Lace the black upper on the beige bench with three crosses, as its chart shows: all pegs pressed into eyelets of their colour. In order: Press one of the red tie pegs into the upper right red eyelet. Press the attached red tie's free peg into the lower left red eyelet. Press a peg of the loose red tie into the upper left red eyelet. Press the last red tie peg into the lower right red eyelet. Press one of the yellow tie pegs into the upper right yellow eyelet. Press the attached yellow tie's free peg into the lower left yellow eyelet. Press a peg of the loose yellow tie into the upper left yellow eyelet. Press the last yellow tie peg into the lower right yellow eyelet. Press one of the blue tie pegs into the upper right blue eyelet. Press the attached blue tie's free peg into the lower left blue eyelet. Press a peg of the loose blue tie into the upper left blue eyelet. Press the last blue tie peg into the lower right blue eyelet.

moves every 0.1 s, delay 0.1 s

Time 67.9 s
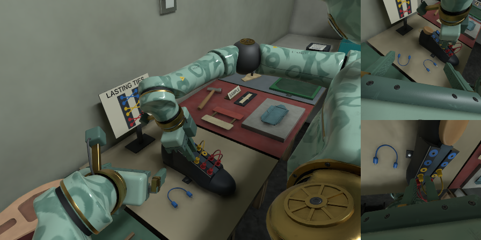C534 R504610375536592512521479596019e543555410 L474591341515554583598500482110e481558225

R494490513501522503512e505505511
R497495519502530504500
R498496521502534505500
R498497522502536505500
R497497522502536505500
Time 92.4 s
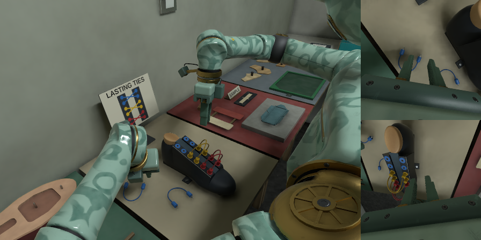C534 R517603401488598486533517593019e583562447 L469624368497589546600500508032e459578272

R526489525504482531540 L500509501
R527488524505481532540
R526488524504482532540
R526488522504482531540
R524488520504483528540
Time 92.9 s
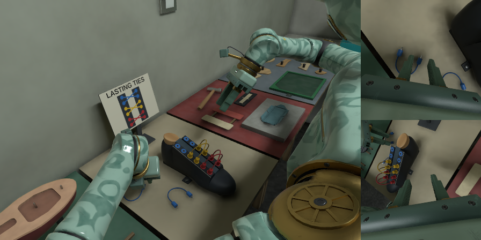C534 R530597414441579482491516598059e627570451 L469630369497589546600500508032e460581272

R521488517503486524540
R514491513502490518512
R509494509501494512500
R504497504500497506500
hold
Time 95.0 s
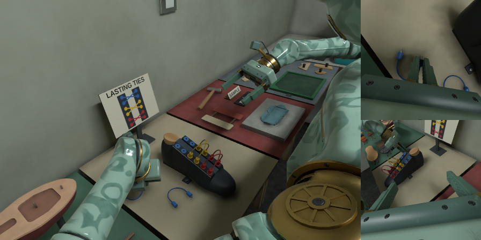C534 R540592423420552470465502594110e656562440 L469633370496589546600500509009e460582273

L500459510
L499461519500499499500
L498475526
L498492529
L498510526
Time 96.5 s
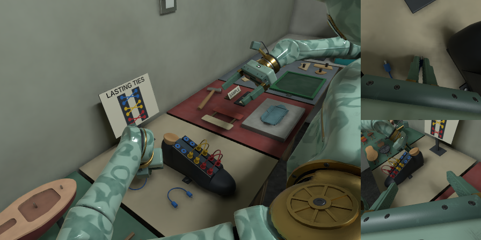C534 R540592423420552470465502594110e656562440 L470635383496589546600500509012e461585286

L500499500500500500500
L500499500
hold
L501497499503500500500
L501494498507500501500
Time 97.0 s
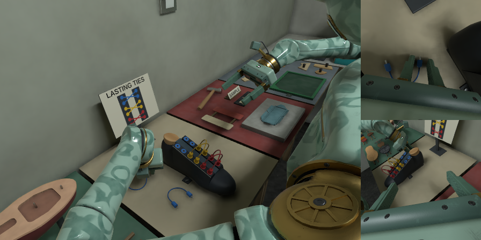C534 R540592423420552470465502594110e656562440 L470635383496589546600500509028e461585286

L500490496514500502500
L500488495520500502500
L501490493524500502500
L501493494524500502500
L501496495519500502500
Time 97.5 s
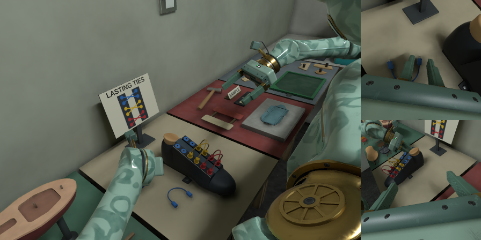C534 R540592422420552470465502594110e656562440 L470630380493571571600500510028e463590272

L501497497513500501500
hold
hold
hold
L499506502500500501495
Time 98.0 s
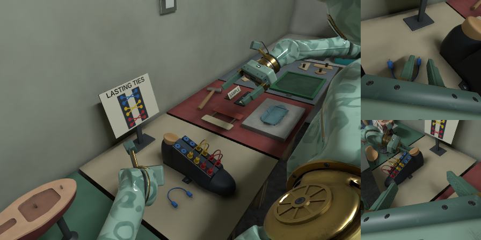C534 R540592423420552470465502594110e656562440 L470629380492559581600500510028e467594263

L498512505501501501500
L499514506
L500512505
L500507502
L500503501500500500477
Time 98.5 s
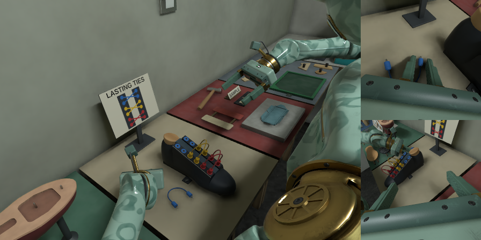C534 R540592423420552470465502594110e656562440 L469635382493558581600500509023e468597265

hold
hold
hold
L499501500499499500500
L498497500498498500500e497495503
L498490500497497499500
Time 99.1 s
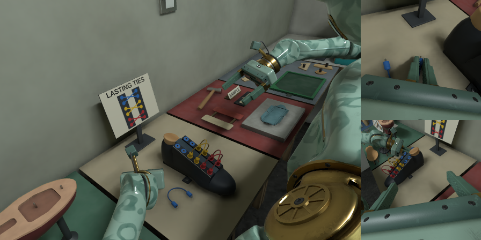C534 R540592423420552470465502594110e656562440 L470635382492558581600500509009e468597265

L499477499495495498500
L500465498492492497500
L499453498489489495500
L500446499486487494500
L505445499483484491500
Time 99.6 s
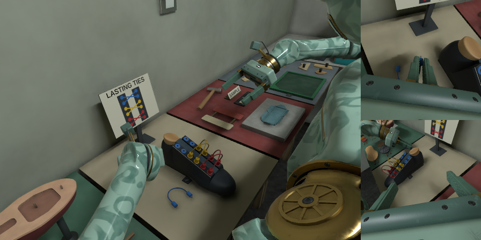C534 R540592423420552470465502594110e656562440 L469619381486569571597497523009e464590270

L511447499482481487500
L517455500481479484500
L522464501481478482500
L525469502481478481500
L527471503482478480500
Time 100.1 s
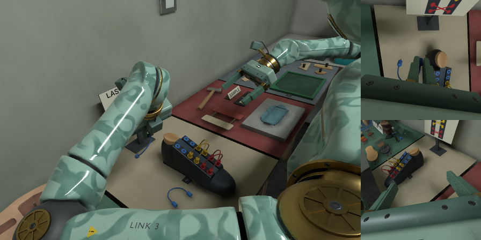C534 R540592423420552470465502594110e656562440 L475598381485589543584488554009e458570293

L528476504484478479500
L531480505486478478500
L533485506488478477500
L534488508491479477500
L531494508493481479500
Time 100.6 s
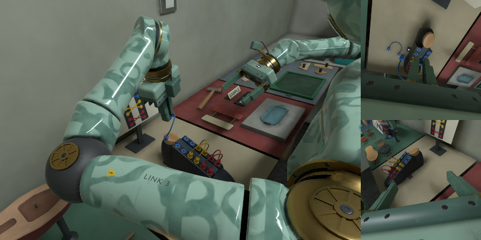C534 R540592423420552470465502594110e656562440 L491585384514598514545481587009e462560312

L526499507495484482500
L516510505497489488500
L506522504499494493500
L499530503500498497500
L495532502
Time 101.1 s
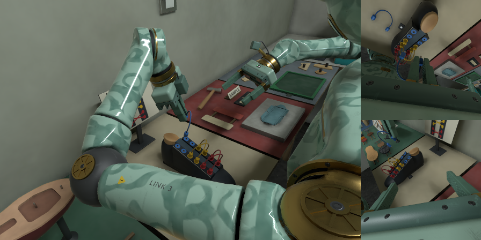C534 R540592423420552470465502594110e656562440 L500590387534593512521480596009e466570318

L495526502
L496517502
L498508501
hold
hold
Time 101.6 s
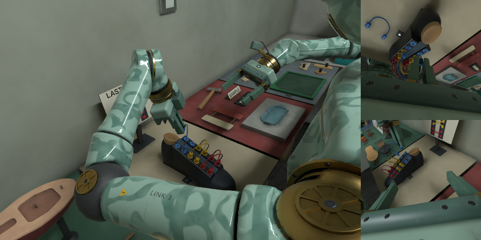C534 R540592423420552470465502594110e656562440 L498600388534593513521480596009e466576316

hold
hold
L500502501
L499504502
L499506502
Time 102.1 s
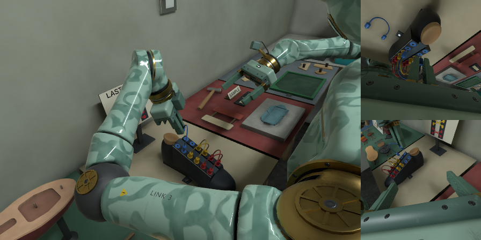C534 R540592423420552470465502594110e656562440 L498601389534593513521479596009e466577316

L499507502
L502507502
L505506503500500499500
L510504504
L512503505
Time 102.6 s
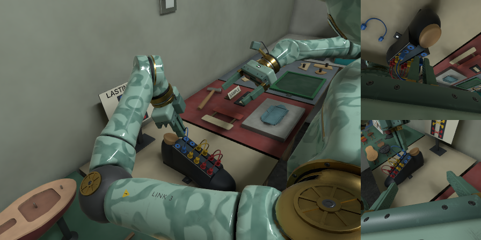C534 R540592423420552470465502594110e656562440 L499604390535593512521479596009e467579316

L509503504
L504504503501500499500
hold
hold
hold
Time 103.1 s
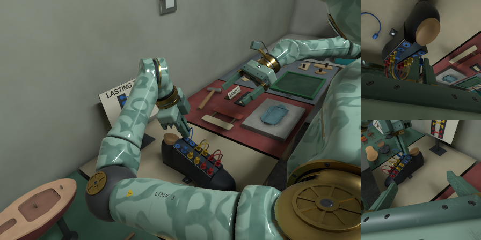C534 R540592423420552470465502594110e656562440 L502606392536592513520479596009e469581318

L501501500
L501502500501500500500
L500503501
L499504501501500500500
L499505501
L499505500
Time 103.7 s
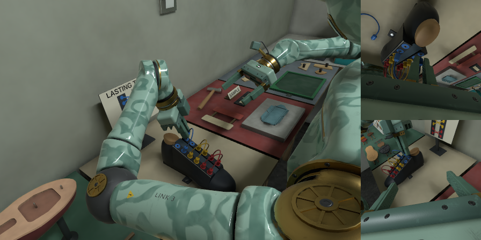C534 R540592423420552470465502594110e656562440 L502607392536592514520477595009e469582318

L499506501
L498508501500500501500
L498511502
L497514502
L497516503
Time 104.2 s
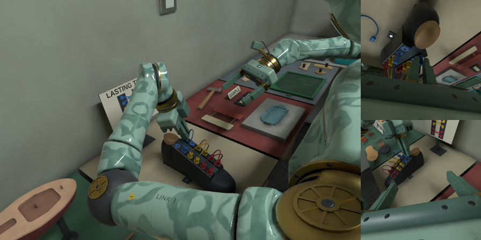C534 R540591422420552470465502594110e656562440 L502609392536592515521477595009e469582318

L496518503
hold
hold
L498511502
L499507501
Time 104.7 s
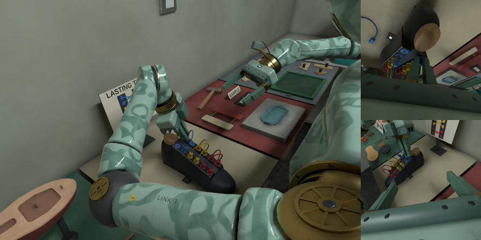C534 R540591422420552470465502594110e656562440 L501610393537592515521477595009e469583318

L500503500
L500500499
L501499499
hold
hold
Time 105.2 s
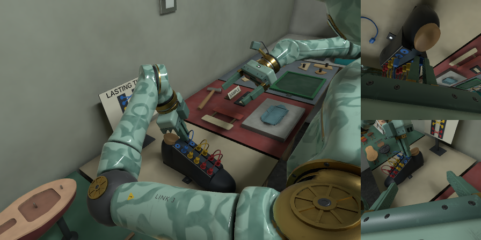C534 R540592423420552470465502594110e656562440 L501610393535592514521477595009e469583318

L500499500
L500500500500500500511
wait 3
L500499499
L497496499
L493491498500500501503
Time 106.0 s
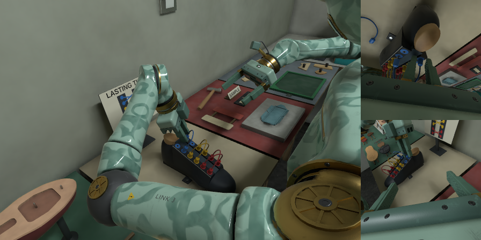C534 R540592423420552470465502594110e656562440 L501610393535592514521477595020e469583318

L489488494500499503500
L488488489500499504500
L489492481500498505500
L493498475499498506500e492501481
L498502475499498506500
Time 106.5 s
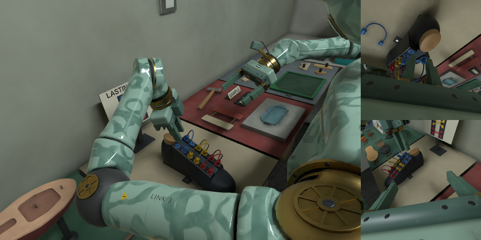C534 R540592423420552470465502594110e656562440 L496605388530594515520478596023e466579314

L502505480499499505500
L507507488
L511508494
L511507498
L509505499
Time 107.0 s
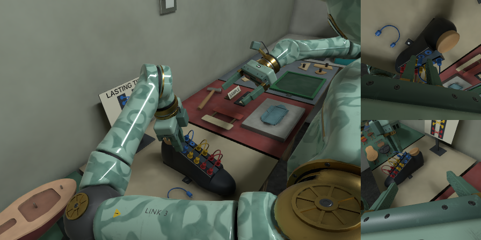C534 R540592423420552470465502594110e656562440 L498608380523596515520481596023e464581308

L505503500
L503501500
hold
L501500500
L501500500500500500477
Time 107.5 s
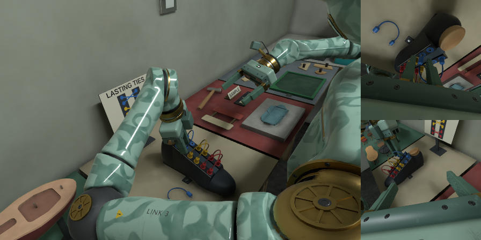C534 R540592423420552470465502594110e656562440 L500609380523596514520481596023e465583308

hold
hold
hold
L500499499
L500497499
L501495499499500498500
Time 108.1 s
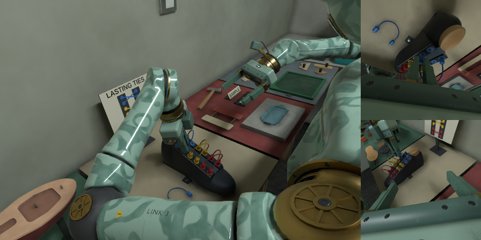C534 R540592423420552470465502594110e656562440 L501609380523596514520481596010e465583308

L501496500498501494500
L500498501496501490500
L500499501496501490500
L500499501497501492500
hold
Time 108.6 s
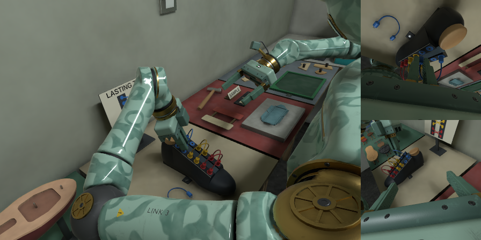C534 R540592423420552470465502594110e656562440 L501608380536593509519483597010e465583309

hold
hold
L499502499502501499500
L499504500503501498500
L499505500
L499505501
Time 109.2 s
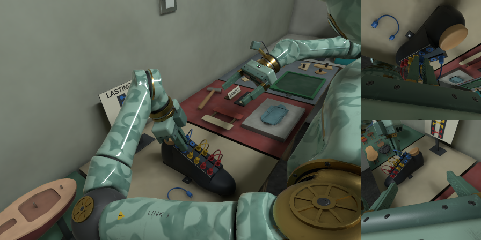C534 R540592423420552470465502594110e656562440 L500609380539592510520481596010e465584309

L499506501
L498508501
L497511502
L497513502
L497515502
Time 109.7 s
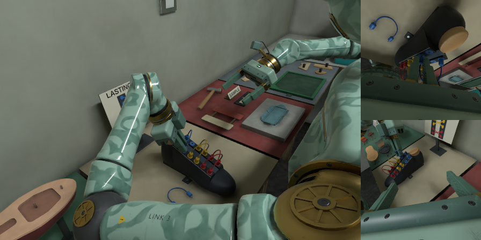C534 R540591422420552470465502594110e656562440 L500610381540591511520480596010e466585308

L497515502
L497515502
hold
L498511502
L499508501
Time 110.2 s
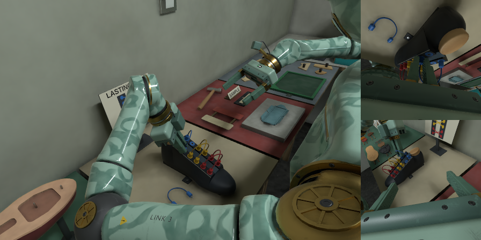C534 R541591422420552470465502594110e656562440 L500611381541591511520480596010e466586308

L499504500
L500500499
hold
hold
hold
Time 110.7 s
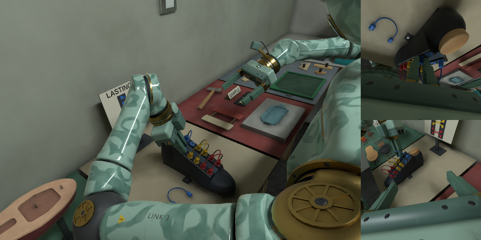C534 R540592423420552470465502594110e656562440 L500611381540591510519481596010e465586308

hold
hold
L500501500500500500510
hold
hold
hold
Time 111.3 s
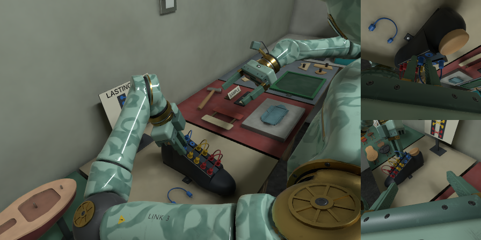C534 R540592423420552470465502594110e656562440 L500612381540591511519480596020e466586308

L500498499
L497494499
L493488498
L488480497500502501500
L486476496501505501500
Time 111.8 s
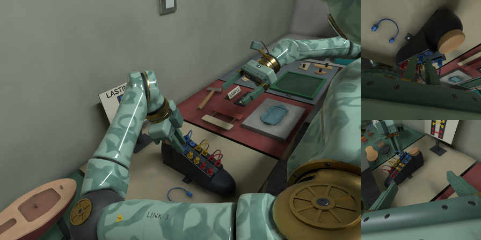C534 R540592423420552470465502594110e656562440 L498609381540591511519480596020e465584308

L490483494502513502500
L494494492504522503500
L498501491505529504500
L499504490505533504500e498488501
L499505490505535504500e498488502
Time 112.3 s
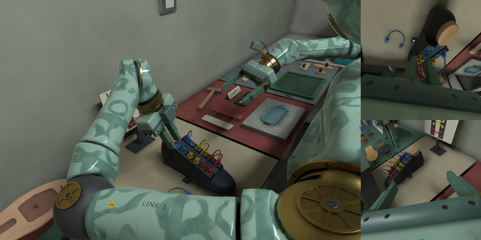C534 R540592423420552470465502594110e656562440 L494603377537593503552477582020e462575307

L498505490506535505500e498487501
L498505491506535505500
L498504490506535505512
L498505491506535504500
L497505491506535504500
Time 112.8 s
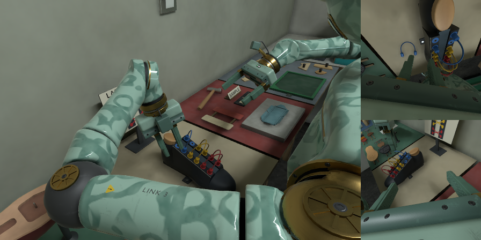C534 R540592423420552470465502594110e656562440 L493606372527596492592477533032e461568308

L498505491506534505500
L498504491506535505500
L498504492506535504500
L498505492506535502500
L498505492506535501500
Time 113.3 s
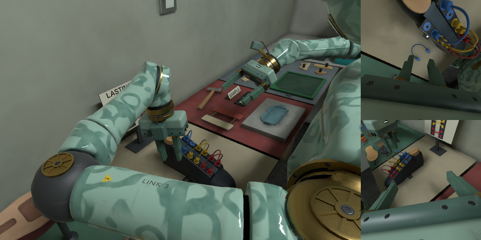C534 R540592423420552470465502594110e656562440 L491609368515598489596483476032e460561306

L499505491505535500500e497498491
L500505491505535499500
L500506491505535497500
L500505491505535495500
L500505490504535494500
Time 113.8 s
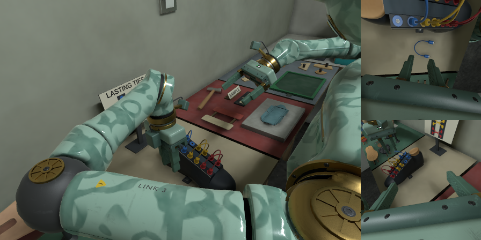C534 R540592423420552470465502594110e656562440 L491612363510599492557487419032e459560301

L500505490503535494500
L500505490504535494500
L501505490504535494500
L500505490504535495500
L500506490504535495500
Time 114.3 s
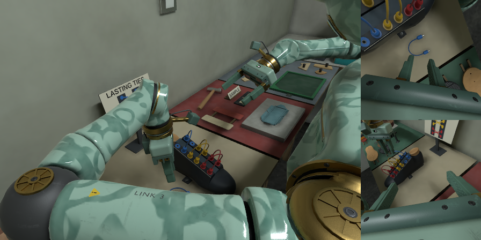C534 R540592423420552470465502594110e656562440 L491615358516598491497491400032e458559296

L500507490503534494500
L501512490502535494500
L501518491502535494500
L502524493501531495500
L501527495500526496500
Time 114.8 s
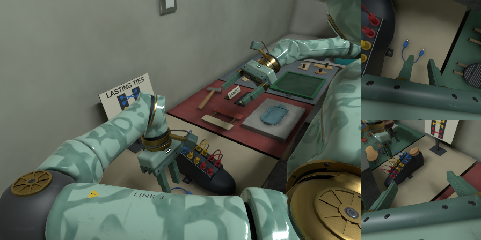C534 R540592423420552470465502594110e656562440 L491622354519597485439499421032e457558294

L501522497499518498500
L501514498499511499500
L501506499500505499500
hold
hold
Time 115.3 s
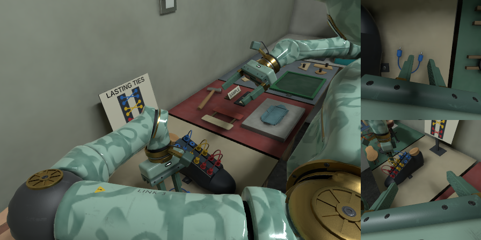C534 R540592423420552470465502594110e656562440 L491630353518596480422502438032e458561297

hold
L501506499500500501494
L501512499
L502514499e501512500
L501511499
L501507499
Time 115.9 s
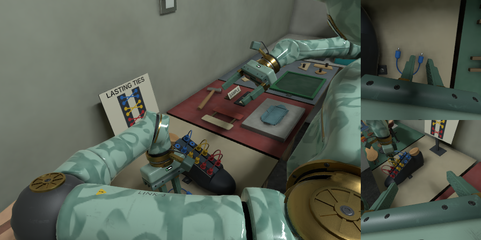C534 R540592423420552470465502594110e656562440 L492634352517596480422501438026e458564297

L500503499500499501474
hold
L501500499500500500500
hold
L501499500
L500493500500498500500
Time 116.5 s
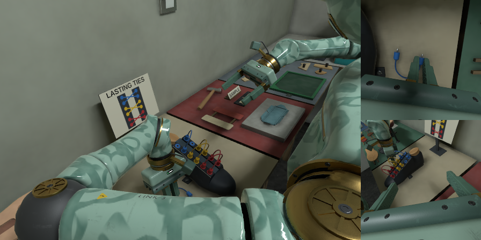C534 R540592423420552470465502594110e656562440 L492636352517596480422501437009e458566297

L500485500500496500500
L501473500500491500500
L503464500500486500500
L507466501500478500500
L511473502500471500500
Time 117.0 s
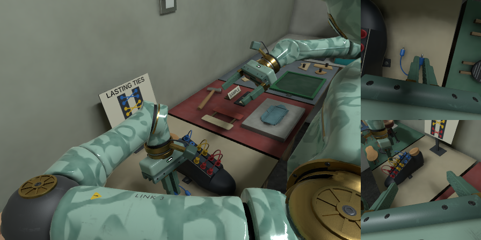C534 R540592423420552470465502594110e656562440 L493624352520597483433501426009e458561295

L515480502500466499500
L516484502500465499500
L516488502500464499500
L516491503500464499500
L515496503500463500500
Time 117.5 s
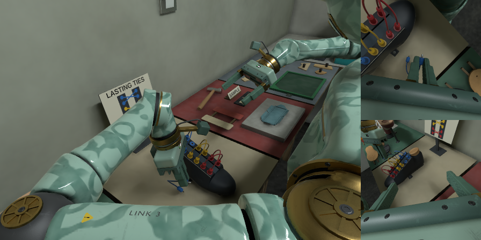C534 R540592423420552470465502594110e656562440 L500615354526596497488500401009e457563289

L514501503499463500500
L514506502500464499500
L513509502500464499500
L512511501500465500500
L510514500500469500500
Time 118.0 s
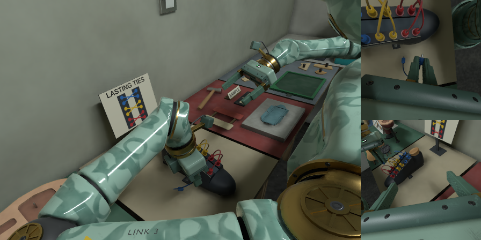C534 R540592423420552470465502594110e656562440 L507617355523596513550500413009e457570286

L506523496500476500500
L502530492500484500500
L499531490500490500500
L498528491500494500500
L499520495
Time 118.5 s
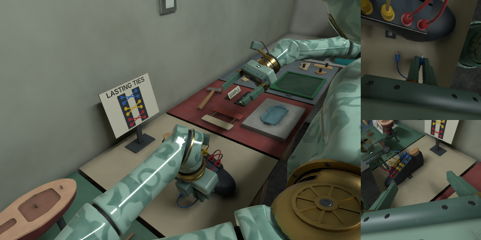C534 R540592423420552470465502594110e656562440 L509629353518596519575499434009e459579282

L500513498
L500506499
L500502499500500500519
hold
hold
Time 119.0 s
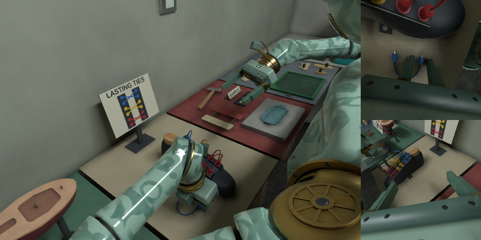C534 R540592423420552470465502594110e656562440 L509635351518596520577499436028e460582279

hold
L500499500
L500495500502500498500
L499490501505500496500
L495485502510500492500
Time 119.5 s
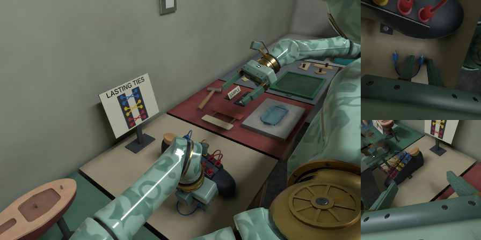C534 R540592423420552470465502594110e656562440 L509634351519596522577499436028e460582278

L491484503515500487500
L484488505520500483500
L478494508523500481500
L477498508523500481500
L479501507521499483500
